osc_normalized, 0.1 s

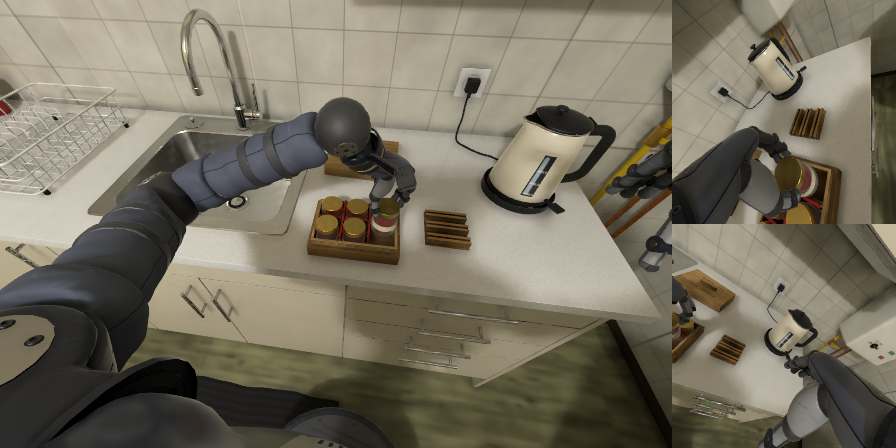R 440 -220 292, 0 0 -100, 100 0 0, 96, tips 15 -12 123, 21 106 124, 4 106 125, -13 107 122, -28 104 102. L 512 66 143, 0 0 -100, -84 54 0, 41, tips 15 -17 125, 24 -74 126, 6 -73 126, -10 -43 56, -22 -42 51. Camera 123 27 531, 61 23 -76, 35 -94 0

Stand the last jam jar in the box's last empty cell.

[0.000, 0.000, 0.000, 0.000, 0.000, 0.000, -1.00, 0.000, 0.000, 0.000, 0.000, 0.000, 0.000, 0.000, 0.000, 0.000, 0.000, 0.000, 0.000, 0.000, 0.000, 0.000, -0.004, 0.000, -0.044, 0.000, 0.000, 0.000, 0.45, 0.000, 0.000, 0.000, 0.000, 0.000, 0.000, 0.000, 0.000, 0.000, 0.000, 0.000, 0.000, 0.000, 0.000, 0.000]
